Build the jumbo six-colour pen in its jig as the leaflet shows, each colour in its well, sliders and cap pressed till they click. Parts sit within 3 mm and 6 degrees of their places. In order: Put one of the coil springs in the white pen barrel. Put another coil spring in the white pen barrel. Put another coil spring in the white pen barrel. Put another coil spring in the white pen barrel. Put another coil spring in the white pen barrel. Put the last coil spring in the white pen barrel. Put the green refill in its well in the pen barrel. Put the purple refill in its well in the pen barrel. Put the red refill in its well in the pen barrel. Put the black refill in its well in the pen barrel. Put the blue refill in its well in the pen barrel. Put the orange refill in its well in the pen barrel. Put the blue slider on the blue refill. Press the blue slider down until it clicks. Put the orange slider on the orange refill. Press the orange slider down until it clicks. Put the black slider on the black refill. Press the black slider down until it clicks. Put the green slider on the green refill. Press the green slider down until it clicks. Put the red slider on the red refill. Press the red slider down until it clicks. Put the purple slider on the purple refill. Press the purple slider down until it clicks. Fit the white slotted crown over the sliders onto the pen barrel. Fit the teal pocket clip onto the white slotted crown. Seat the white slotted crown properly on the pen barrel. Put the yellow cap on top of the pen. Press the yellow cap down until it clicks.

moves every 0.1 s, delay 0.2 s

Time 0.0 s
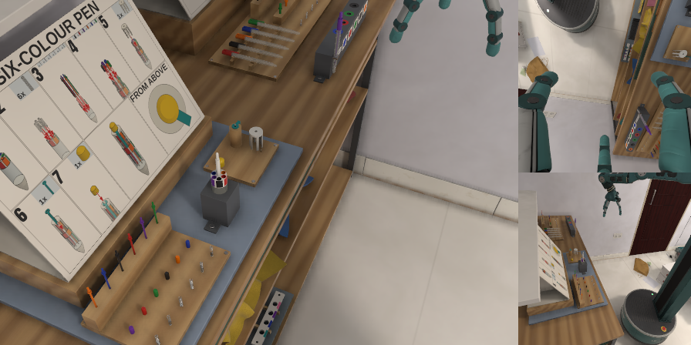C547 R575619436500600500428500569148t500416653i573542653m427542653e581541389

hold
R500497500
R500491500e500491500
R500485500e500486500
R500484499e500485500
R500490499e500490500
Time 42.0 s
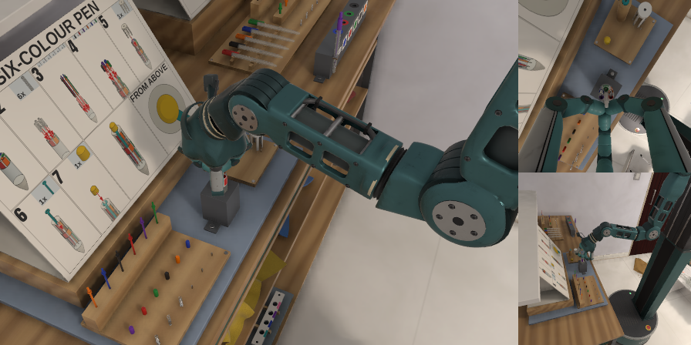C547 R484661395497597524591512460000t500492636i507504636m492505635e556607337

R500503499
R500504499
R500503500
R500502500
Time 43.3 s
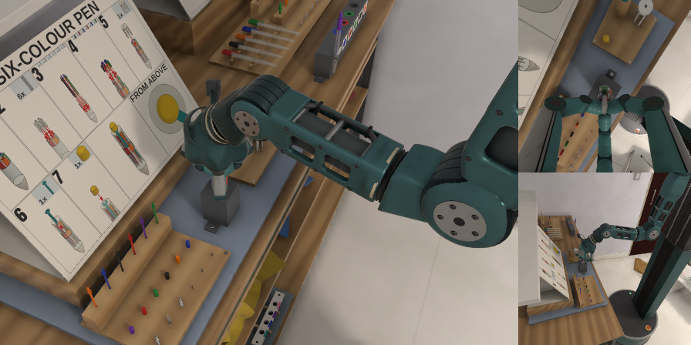C547 R484664395497597524591513460004t500491636i509505636m490506636e557607337

hold
Rt500497500
Ri502501500
hold
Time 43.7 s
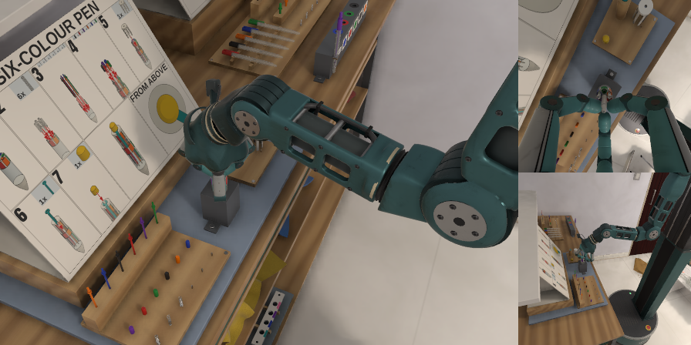C547 R484664395497597524591513460011t500487636i512507636m488507636e557607337

R500497497
R500494493500498500500
R498498485499492499500
R496505477497486498500
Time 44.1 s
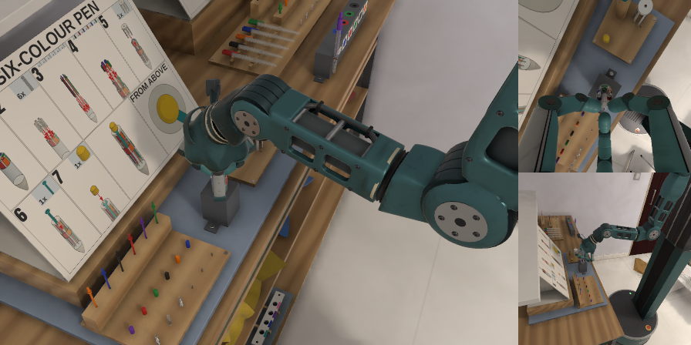C547 R484663394497597524591513461013t500485636i513507636m487507636e557607337

R493510474496482497500
R492512473496481497500
R491512474496481497500
R491512474496481498500
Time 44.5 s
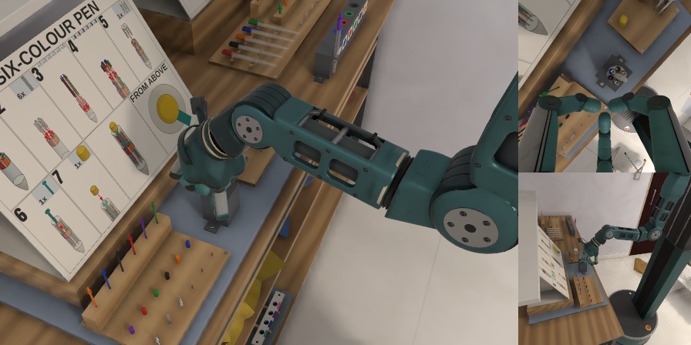C547 R482666383496598519598507484013t500485636i513507636m487507636e558608336

R491512474496481498500
R491513474496481497500
R491512474496482497500
R491512474496482498500
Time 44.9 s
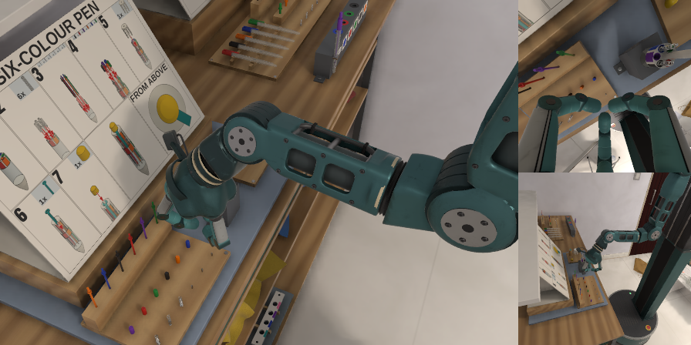C547 R479671373495599513600504509013t500485636i513507636m487507636e557608336

R491512474496481498500
R490512474496481498500
R491512474496482497500
R491512475496482497500
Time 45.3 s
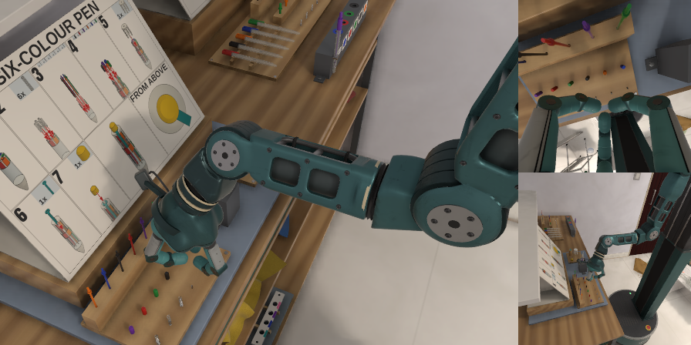C547 R475676361497600507593501536013t500485636i513507636m487507636e553607337

R493510479496485498500
R494507485497489499500
R497503493
R500501498
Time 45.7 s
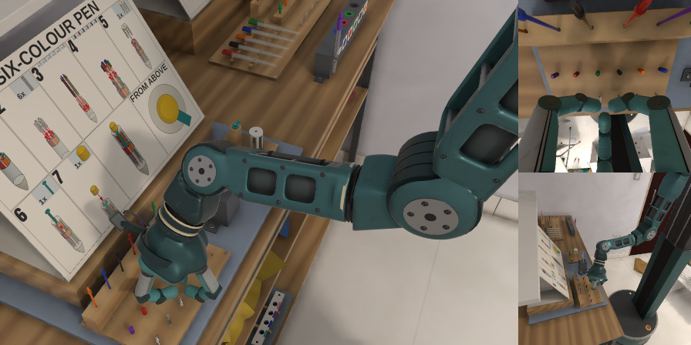C547 R472681351500600501582500557013t500485636i513507636m487507636e547606339

R501500500
R500500500500500500500
hold
R500503500
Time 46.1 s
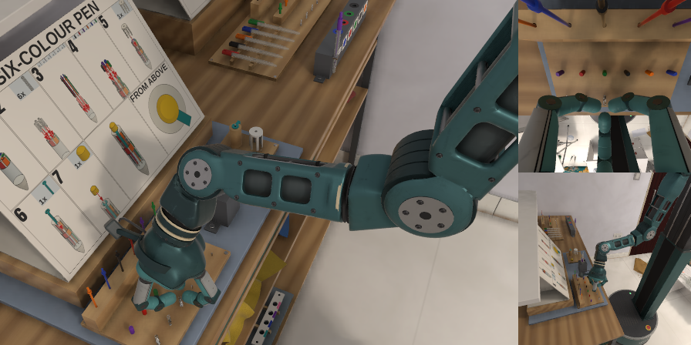C547 R471681350500600500580500559013t500485636i513507636m487507636e545606339

R500505501
R500506501
R500506500
R500504500
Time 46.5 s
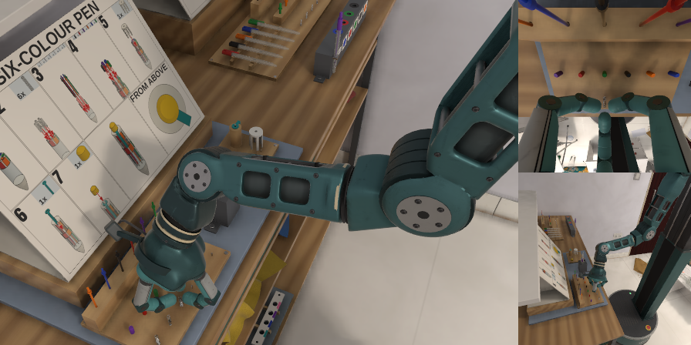C547 R471683350500600500580500559013t500485636i513507636m487507636e545605339

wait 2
Rt500503500i498499500m502499500
Rt500505500i496498500m504498500
hold
Rt500504500i496498500m504498500
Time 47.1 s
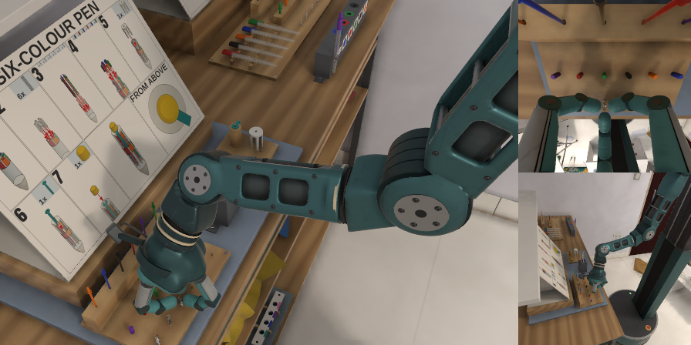C547 R471684350500600500580500559011t500487636i512507636m488507636e544605339

Rt500504500i496498500m504498500
Rt500504500i496498500m504498500
Rt500499500i499500500m501500500
Rt500501498i497498497m503498497
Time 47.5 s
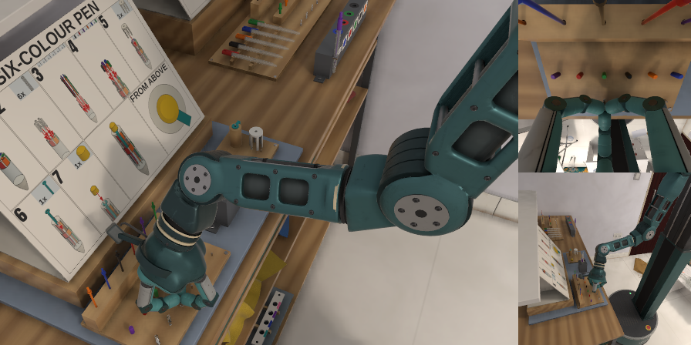C547 R471684350500600500580500559002t500491636i509505636m492505636e544605339

Rt500503497i495497495m506497495
Rt500504497
Rt500502499i497498498m503498498
hold
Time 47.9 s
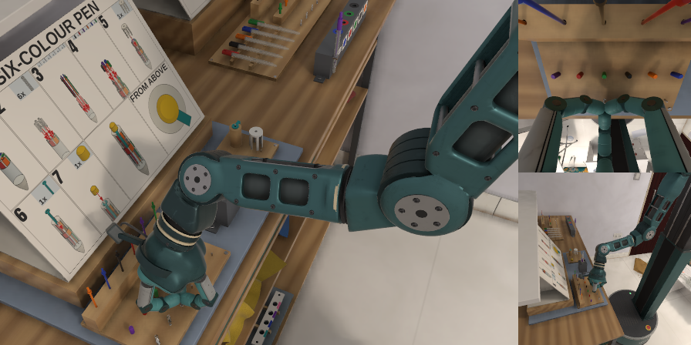C547 R471684350500600500580500559001t500492636i508504636m493504636e544605339

hold
Rm503498497
R500500500
R500496500
R500490500
R500484500t500503498i496498497m504498498
R500480501t500504498i495497496m505497497
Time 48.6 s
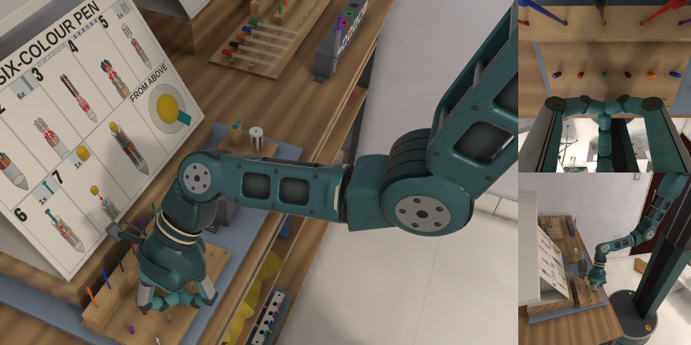C547 R471682350500600500580500560000t500492636i508504636m493504635e545606339

R501480511
R502480523
R502480536t500504497
R502480545
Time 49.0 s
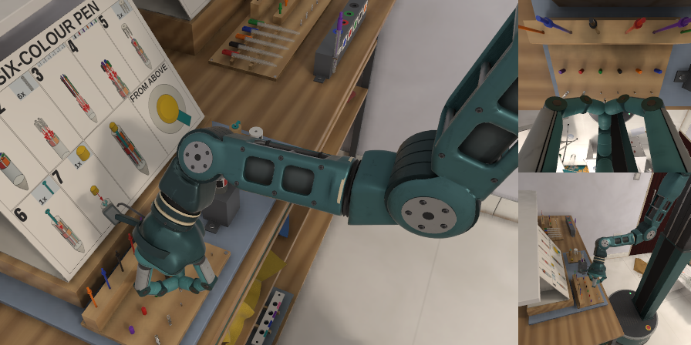C547 R471674355500600500580500559000t500492636i508504636m493504636e546606340

R502480550
R503480549
R503482545
R503484540
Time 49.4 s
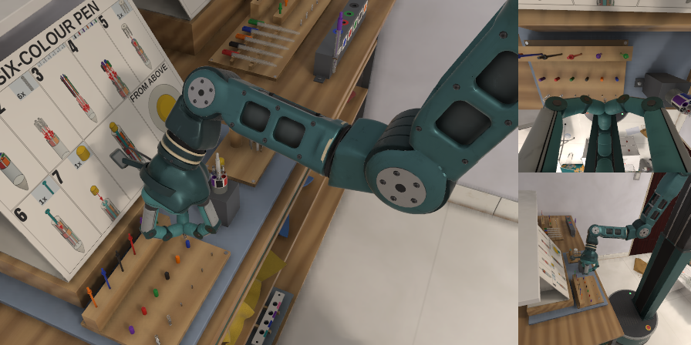C547 R472666372499600500580501559000t500492636i508504636m493504636e542604345

R502488529
R501492518
R500497508
hold
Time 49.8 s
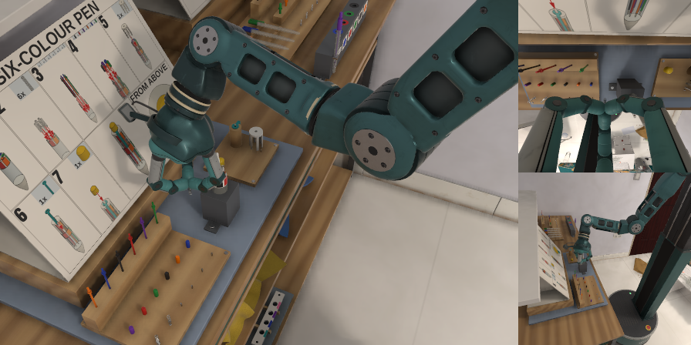C547 R473660388500600500580500560000t500492636i508504636m493504636e537600355

hold
hold
hold
R502497504499500500500
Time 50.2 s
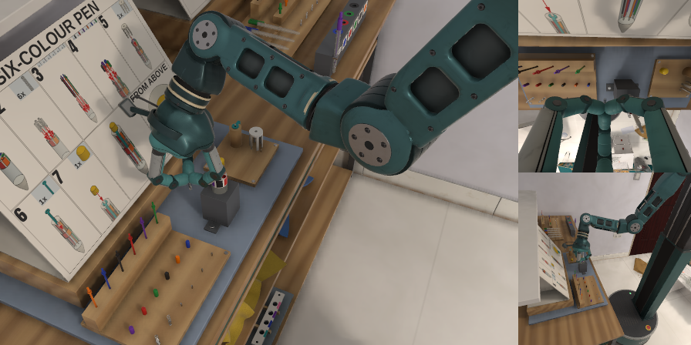C547 R473659389500600500580500560000t500492636i508504636m493504636e537600356

R504493509497500500500
R506487518495500499500
R509483525494501499500
R512487528493501499500
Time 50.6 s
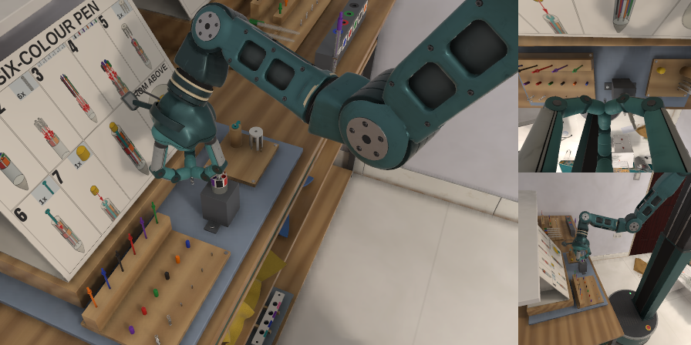C547 R474657391500600497580502559000t500492636i508504636m493504636e537599357

R513494525493500499500
R513504518494500499500
R513512511495501499500
R511514505
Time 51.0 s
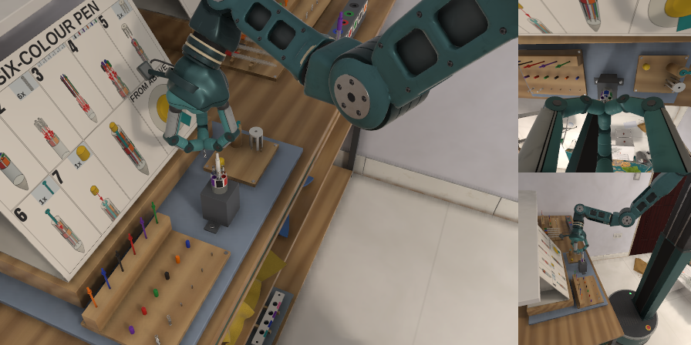C547 R479653402501599488581506559000t500492636i508504636m493504636e534595367

R508511501498500500500
R504507499
hold
R500500500
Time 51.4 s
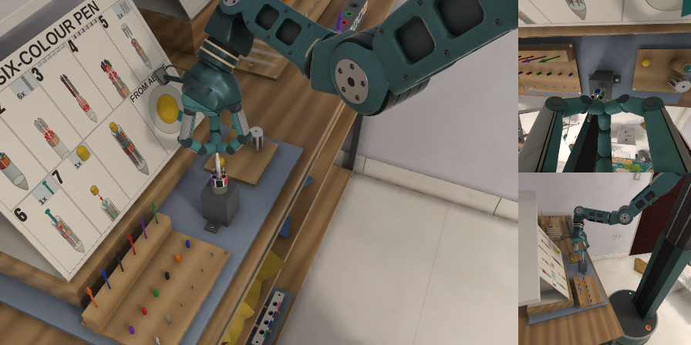C547 R483658404502598483581509558000t500492636i508504636m493504636e535593371

hold
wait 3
R500501498
R499503496500499500500
R498503495
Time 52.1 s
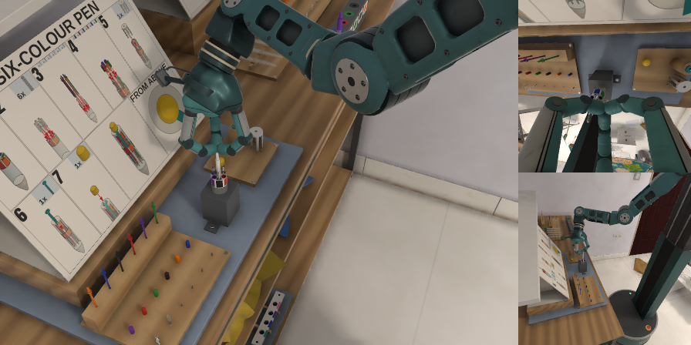C547 R483659404502598483581508558000t500492636i508504636m493504636e535593371

R499503495499499500500
R500503496499499500500
R501503498
R502503498
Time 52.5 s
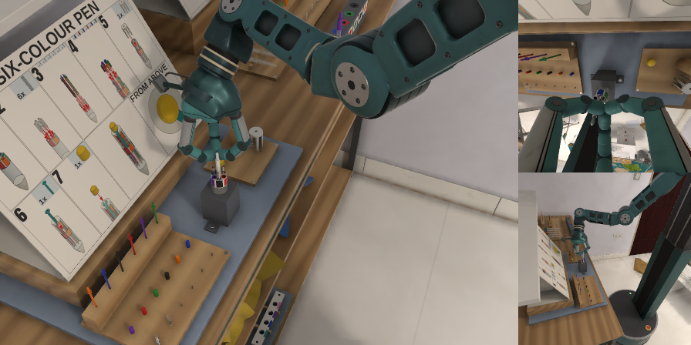C547 R483660401502598482580509559000t500492636i508504636m493504636e535593371

R502503499
R501503499
R500503500
hold
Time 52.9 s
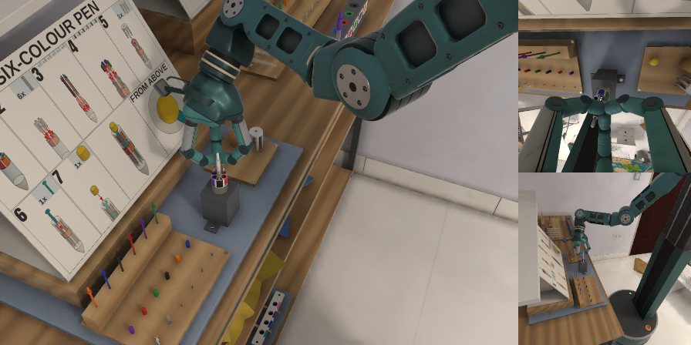C547 R483661401502598482580509559000t500492636i508504636m493504636e535594370

hold
hold
Rt500502498i497498498m503498498
Rt500500501i499500500m501500500
Rt500499500i501501500m499500500
